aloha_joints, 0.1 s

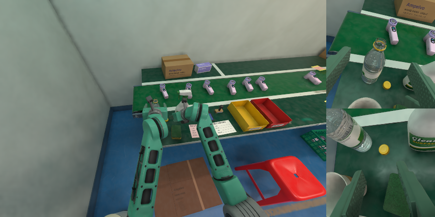R joints 8 -8 47 75 162 95 -30, 605 -276 143, 59 10 -80, -4 -99 -16, 47. L joints -36 17 35 61 148 62 -1, 652 -171 254, 82 -33 -47, -38 -93 0, 90. Torso joints 243. Base. Head -26 50. Camera 269 -34 712, 58 -28 -77, -44 -90 0
[-0.623, 0.304, 0.616, 1.060, 2.586, 1.087, -0.024, 0.87, 0.139, -0.140, 0.825, 1.314, 2.832, 1.654, -0.523, 0.46, 0.243, 0.000, 0.000, 0.000, -0.452, 0.875]

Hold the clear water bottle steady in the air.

[-0.624, 0.310, 0.620, 1.065, 2.583, 1.104, -0.034, 0.87, 0.140, -0.137, 0.832, 1.317, 2.824, 1.672, -0.529, 0.46, 0.227, 0.000, 0.000, 0.000, -0.450, 0.875]
